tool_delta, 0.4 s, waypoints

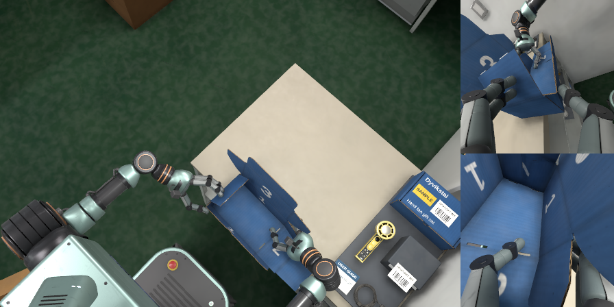R 156 1388 176, -48 56 67, 59 -36 72, 40, tips 0 -29 145, 12 28 146, -12 28 147. L -56 1321 239, 84 34 -42, -54 62 -57, 67, tips 0 43 145, 12 -41 147, -12 -41 147. Base. Camera 2234, 0 96 28, 100 0 0

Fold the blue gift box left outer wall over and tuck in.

R493497505499499499503t500494501i500496499m500500500 L494495518470491517499t500500500i500499500m500500500 B500500500
